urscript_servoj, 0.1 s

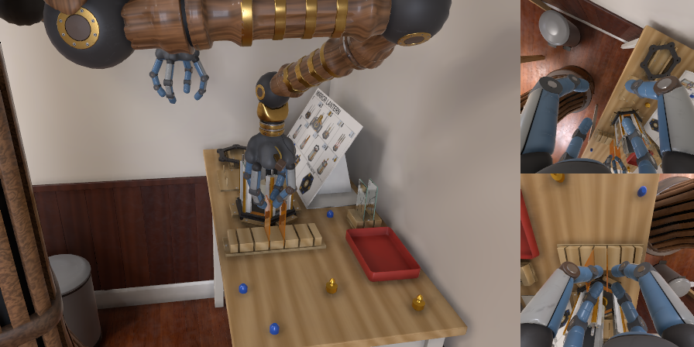R joints 38 97 -122 126 76 -60 -18, 501 -132 143, 0 0 -100, -31 95 0, 29, tips 0 -24 179, 24 0 179, 0 25 179, -24 0 179. L joints 75 82 -89 130 84 -96 -85, 512 345 301, 0 0 -100, 76 65 0, 95, tips 0 58 179, 58 1 178, 0 -57 178, -57 0 179. Torso joints 410. Camera -123 -893 694, 55 71 -44, 80 -61 3
servoj([0.6611, 1.6900, -2.1236, 2.1925, 1.3312, -1.0527, -0.3200]) # right
rq_move(217) # right
set_thumb([0.000, -0.024, 0.179]) # right
set_index([0.024, 0.000, 0.179]) # right
set_middle([0.000, 0.025, 0.179]) # right
set_ring([-0.024, 0.000, 0.179]) # right
servoj([1.3067, 1.4264, -1.5476, 2.2712, 1.4716, -1.6754, -1.4808]) # left
rq_move(131) # left
set_thumb([0.000, 0.058, 0.179]) # left
set_index([0.058, 0.001, 0.178]) # left
set_middle([0.000, -0.057, 0.178]) # left
set_ring([-0.057, 0.000, 0.179]) # left
set_torso([0.410])

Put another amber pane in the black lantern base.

servoj([0.6579, 1.6817, -2.1302, 2.1874, 1.3201, -1.0530, -0.3167]) # right
set_thumb([0.000, -0.025, 0.179]) # right
set_ring([-0.025, 0.000, 0.179]) # right
servoj([1.3078, 1.4265, -1.5477, 2.2732, 1.4718, -1.6757, -1.4800]) # left
set_index([0.058, 0.000, 0.178]) # left
